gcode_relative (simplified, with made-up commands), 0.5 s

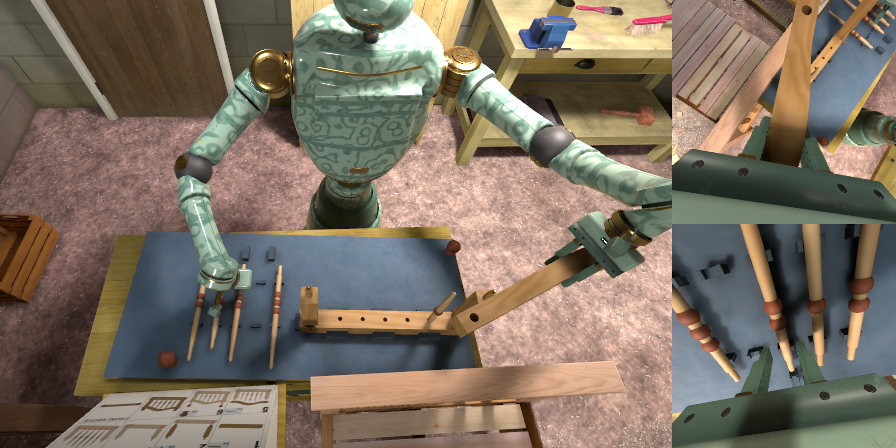R 469 -370 75, -22 2 -97, -9 -100 0, 34. L 611 328 413, 15 -39 -91, -93 -36 0, 37. Base. Camera 859 -162 1064, -50 7 -86, 7 100 4

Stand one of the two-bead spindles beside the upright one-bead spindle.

T1 G91 G1 X1.4 Y0.0 Z-24.3 A0.0 B0.0 C0.5 S34.2
T2 G91 G1 X0.0 Y0.0 Z0.0 A0.0 B0.0 C0.0 S0.0
